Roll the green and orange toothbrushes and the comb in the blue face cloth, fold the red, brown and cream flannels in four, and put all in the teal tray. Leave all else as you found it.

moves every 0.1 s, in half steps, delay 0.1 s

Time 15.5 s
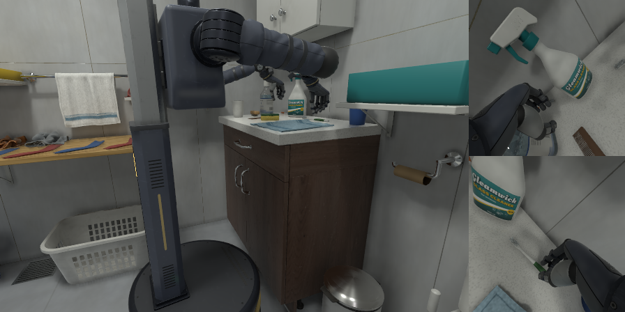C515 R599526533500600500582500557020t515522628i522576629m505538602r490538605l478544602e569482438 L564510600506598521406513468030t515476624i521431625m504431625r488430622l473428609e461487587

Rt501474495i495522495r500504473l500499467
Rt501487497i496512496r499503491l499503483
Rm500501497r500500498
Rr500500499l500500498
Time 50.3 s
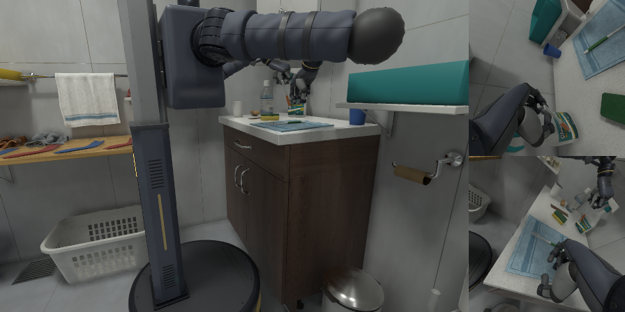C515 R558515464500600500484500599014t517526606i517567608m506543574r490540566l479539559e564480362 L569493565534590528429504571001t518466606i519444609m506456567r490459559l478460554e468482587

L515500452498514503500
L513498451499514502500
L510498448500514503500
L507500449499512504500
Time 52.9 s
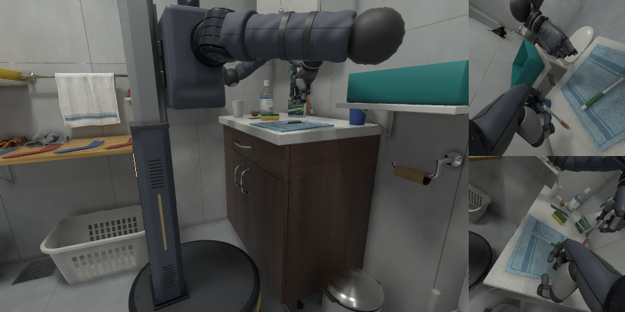C515 R558515464500600500484500599014t517526606i517567608m506543574r490540566l479539559e564480362 L577493515532594511466501594001t518466606i519445608m506456567r490459559l478460554e497482573

L479504488
L474504484501500498500
L472506480
L471508479
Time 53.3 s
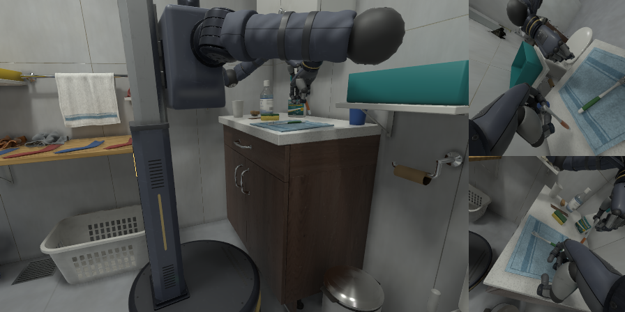C515 R558515464500600500484500599014t517526606i517567608m506543574r490540566l479539559e564480362 L572494512533594512466500594001t518466606i519445608m506456567r490459559l478460554e495483574

L471510482
L474514484500502500500
L478518486
L480522490
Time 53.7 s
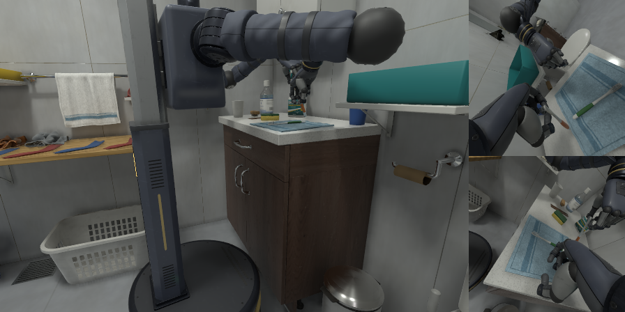C515 R558515464500600500484500599014t517526606i517567608m506543574r490540566l479539559e564480362 L566497508533594511467500594001t518466606i519445608m506456567r490459559l478460554e493485575

L480526493
L477526494502502497500
L475524494502502494500
L472520495503502492500
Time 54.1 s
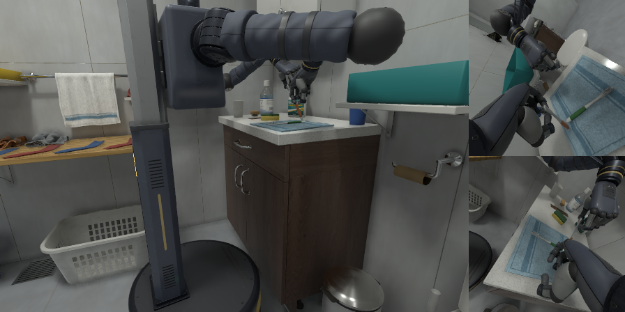C515 R558515464500600500484500599014t517526606i517567608m506543574r490540566l479539559e564480362 L561503507535593512467500595001t518466606i519445608m506456567r490459559l478460554e489488577

L470520493503502492500
L470522493503502492500
L472524495503502492500
L474524496503502492500
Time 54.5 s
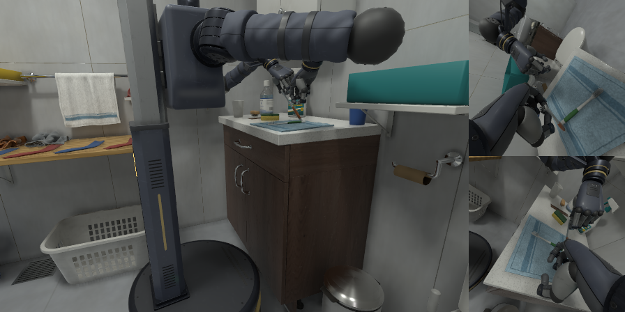C515 R558515464500600500484500599014t517526606i517567608m506543574r490540566l479539559e564480362 L555508505541590514469500595001t518466606i519444608m506456567r490459559l478460554e483492579

L474524496501504491500
L476526495501502491500
L478528496502502494500
L480530498502502494500
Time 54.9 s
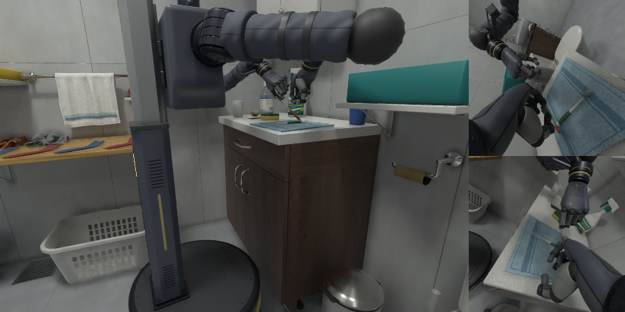C515 R558515464500600500484500599014t517526606i517567608m506543574r490540566l479539559e564480362 L550513504546587514470500595001t518466606i519444608m506456567r490459559l478460554e477495580

L481530496502502494500
L481530496501502496500
L482532497501502496500
L484532498502502497500
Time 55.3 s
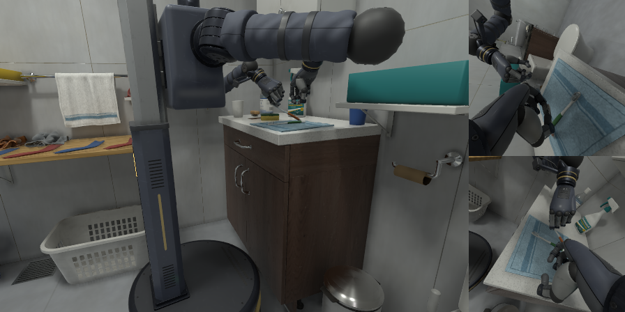C515 R558515464500600500484500599014t517526606i517567608m506543574r490540566l479539559e564480362 L546520504551585514472500596001t518466606i519444608m506456567r490459559l478460554e471499581

L486532499502502497500
L487534501501502496500
L488534499501500496500
L490530500
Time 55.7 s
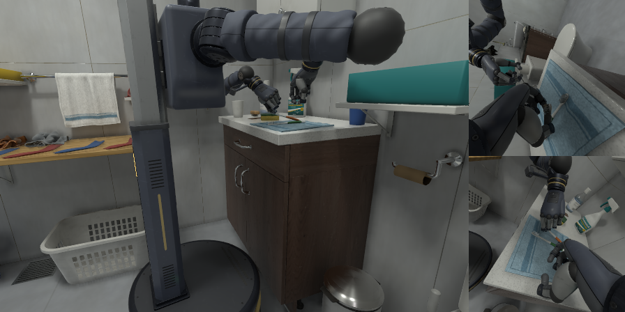C515 R558515464500600500484500599014t517526606i517567608m506543574r490540566l479539559e564480362 L543527504553583515473500596001t518466606i519444608m506456567r490459559l478460554e465502581

L493526500501502498500
L496518499
L499510502
L500506500
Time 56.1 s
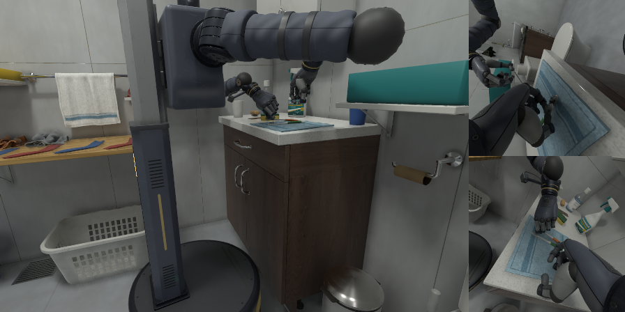C515 R558515464500600500484500599014t517526606i517567608m506543574r490540566l479539559e564480362 L542531503554583515474500596001t518466606i519444608m506456567r490459559l478460554e463504581

hold
hold
hold
L500502500
L500504500
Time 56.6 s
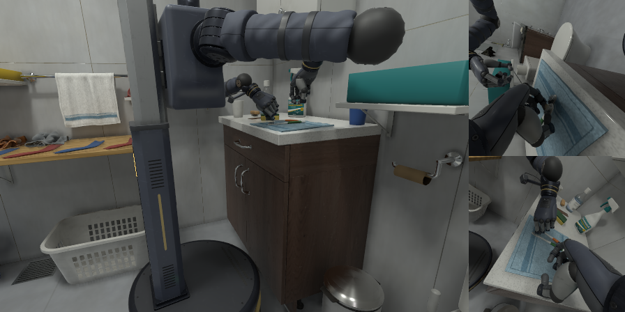C515 R558515464500600500484500599014t517526606i517567608m506543574r490540566l479539559e564480362 L542532503554583515474500596001t518466606i519444608m506456567r490459559l478460554e463504581

L499506502
L499504502
L500502500
hold
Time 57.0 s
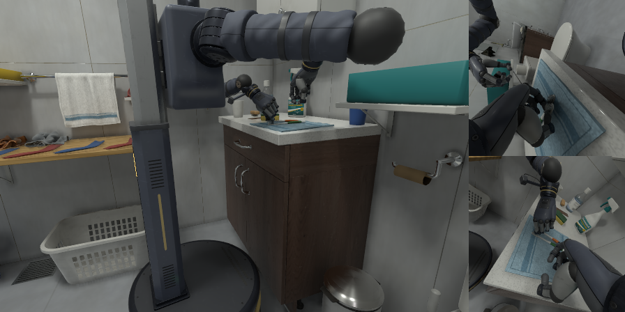C515 R558515464500600500484500599014t517526606i517567608m506543574r490540566l479539559e564480362 L542533504554583515474500596001t518466606i519444608m506456567r490459559l478460554e462504581

hold
hold
Lt500499500i500502499
Lt501500500i500501500
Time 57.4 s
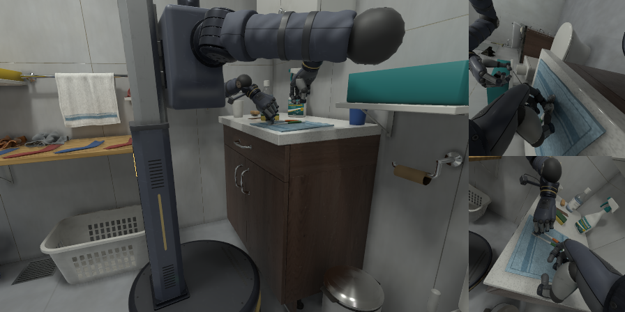C515 R558515464500600500484500599014t517526606i517567608m506543574r490540566l479539559e564480362 L542533504554583515474500596001t518466607i519444608m506456567r490459559l478460554e462504581

Lt500502500i500498500
Lt500503500i500497500
Lt500504500i500495500
Lt500505501i499492500m500500502r500500502l500500501
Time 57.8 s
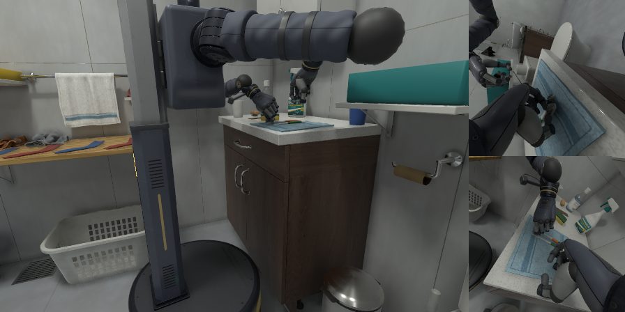C515 R558515464500600500484500599014t517526606i517567608m506543574r490540566l479539559e564480362 L542533504554583515474500596005t518469607i519441608m506456567r490459559l478460554e462504581

Lt500502500i499492500m500501504l500501502
Li498493499m500501505l501502503
Lm500501504r500500502l501501503
Lm500500503
